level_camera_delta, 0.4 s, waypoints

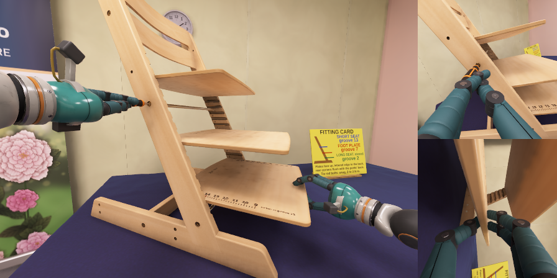R 281 211 507, -51 -2 86, 2 -100 -1, 3, tips 0 -16 145, 12 5 145, -12 5 145. L -165 -21 366, 36 -1 93, 90 28 -34, 0, tips 0 -17 146, 12 -3 152, -12 -35 158. Base. Head -4 8. Camera 362, 0 13 99, 100 0 0

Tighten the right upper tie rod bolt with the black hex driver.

R500500501500500500497t500530483i500477487m500477487 L497497505506501508500t500460461i500484502m500562481
